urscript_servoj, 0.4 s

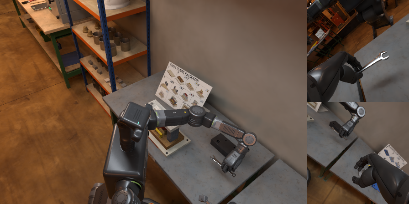R joints 110 66 -92 114 101 -63 4, 432 -220 1134, 0 1 -100, 71 71 1, 24, tips 15 27 125, 24 66 125, 6 66 125, -10 40 66, -21 39 59. L joints 84 19 -84 49 121 -100 -106, 510 109 986, -2 -4 -100, 75 66 -4, 8, tips 15 -35 124, 23 -57 125, 6 -57 126, -10 -43 56, -22 -42 51. Torso joints 339. Base. Camera 155 -636 2185, -5 72 -69, 100 7 0
servoj([1.9121, 1.1575, -1.6044, 1.9893, 1.7611, -1.1063, 0.0703]) # right
rq_move(192) # right
set_thumb([0.015, 0.027, 0.125]) # right
set_index([0.024, 0.066, 0.125]) # right
set_middle([0.006, 0.066, 0.125]) # right
set_ring([-0.010, 0.040, 0.066]) # right
set_little([-0.021, 0.039, 0.059]) # right
servoj([1.4719, 0.3295, -1.4737, 0.8592, 2.1143, -1.7397, -1.8477]) # left
rq_move(235) # left
set_thumb([0.015, -0.035, 0.124]) # left
set_index([0.023, -0.057, 0.125]) # left
set_middle([0.006, -0.057, 0.126]) # left
set_ring([-0.010, -0.043, 0.056]) # left
set_little([-0.022, -0.042, 0.051]) # left
set_torso([0.339])
set_base([0.000, 0.000, 0.0000])

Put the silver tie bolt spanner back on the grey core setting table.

rq_move(193) # right
set_middle([0.007, 0.065, 0.125]) # right
servoj([1.3589, 0.3028, -1.4958, 0.7527, 2.0642, -1.6740, -1.9977]) # left
rq_move(255) # left
set_thumb([0.017, -0.057, 0.116]) # left
set_index([0.021, -0.046, 0.121]) # left
set_middle([0.005, -0.048, 0.121]) # left
set_base([0.000, 0.000, 0.0001])
